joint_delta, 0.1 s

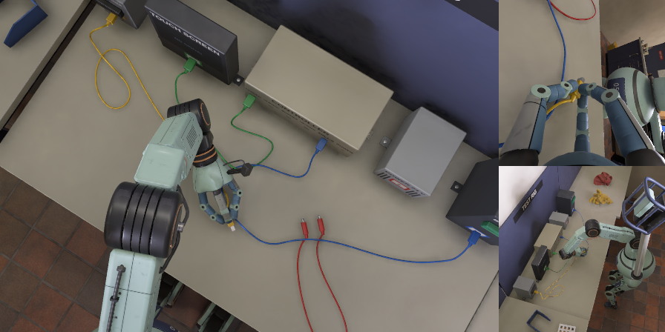R joints -21 56 85 151 -90 46, 371 31 61, -53 -70 -47, -83 33 44, 5, tips 0 -15 146, 2 1 145, -12 8 145. Torso joints 290. Base. Camera 391 -10 1184, 10 6 -99, 54 -84 0

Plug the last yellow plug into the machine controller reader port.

R488452546462562506495t500508497i491495494m509494495 B500500500
